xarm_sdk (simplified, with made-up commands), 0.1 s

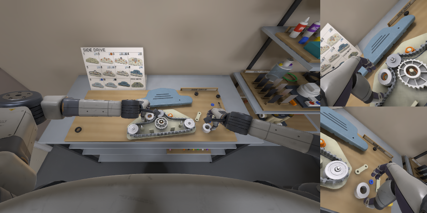R 428 -281 98, 0 1 -100, 100 -9 0, 62, tips 15 8 124, 24 85 125, 6 85 125, -10 40 66, -22 39 60. L 485 84 98, 0 1 -100, -98 18 0, 67, tips 15 -5 124, 23 -86 126, 6 -87 126, -10 -40 61, -22 -40 56. Base. Head 0 54. Camera 124 -1 675, 58 0 -81, 0 -100 0
right.set_servo_cartesian([428.2, -280.9, 97.8, 179.9, -0.3, 84.9])
right.set_gripper_position(548)
right.move_thumb(15.1, 8.1, 124.2)
right.move_index(24.0, 84.6, 125.0)
right.move_middle(6.0, 85.4, 125.3)
right.move_ring(-10.0, 40.4, 66.0)
right.move_little(-21.6, 39.1, 59.7)
left.set_servo_cartesian([484.9, 83.9, 98.3, -179.9, 0.5, -100.6])
left.set_gripper_position(594)
left.move_thumb(14.7, -4.5, 124.2)
left.move_index(23.2, -86.3, 125.6)
left.move_middle(5.9, -86.8, 125.7)
left.move_ring(-9.9, -40.3, 61.5)
left.move_little(-21.6, -39.6, 56.0)
base.move(0.0, 0.0, 0.0)
head.move(-0.1, 54.5)

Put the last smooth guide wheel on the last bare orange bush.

right.set_servo_cartesian([427.4, -280.1, 92.9, 179.9, -0.2, 85.0])
right.set_gripper_position(544)
right.move_thumb(15.2, 8.6, 124.0)
right.move_index(23.9, 84.8, 125.0)
right.move_middle(6.0, 85.6, 125.3)
right.move_ring(-10.0, 40.3, 65.2)
right.move_little(-21.3, 39.1, 59.8)
left.set_servo_cartesian([476.9, 136.9, 104.3, -179.9, 0.5, -96.1])
left.set_gripper_position(556)
left.move_thumb(14.7, -8.5, 124.2)
left.move_index(23.2, -85.8, 125.6)
left.move_middle(5.9, -85.9, 126.0)
left.move_ring(-9.9, -41.0, 63.8)
left.move_little(-21.6, -39.6, 58.0)
base.move(0.0, 0.2, 0.0)
head.move(-0.2, 54.4)
